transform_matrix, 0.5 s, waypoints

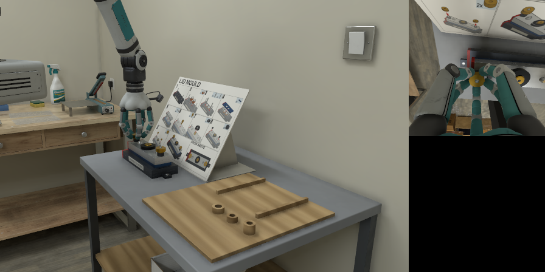R 607 33 87, -1 0 -100, -97 -25 1, 26, tips 0 -21 146, 21 -7 147, 12 17 146, -13 16 147, -20 -6 147. Base. Camera -347 -787 413, 84 48 -26, 50 -87 1
matrix: 0.254 -0.967 -0.006 0.607 -0.967 -0.254 0.002 0.033 -0.004 0.006 -1.000 0.087; gripper: 0.026; thumb: 0.000 -0.021 0.146; index: 0.021 -0.007 0.147; middle: 0.012 0.017 0.146; ring: -0.013 0.016 0.147; little: -0.020 -0.006 0.147
base: 0.000 0.000 0.000

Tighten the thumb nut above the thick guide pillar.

matrix: 0.804 -0.594 -0.001 0.607 -0.594 -0.804 0.008 0.033 -0.005 -0.006 -1.000 0.087; gripper: 0.033; thumb: 0.000 -0.025 0.147; index: 0.025 -0.009 0.147; middle: 0.015 0.020 0.146; ring: -0.015 0.021 0.147; little: -0.024 -0.008 0.147
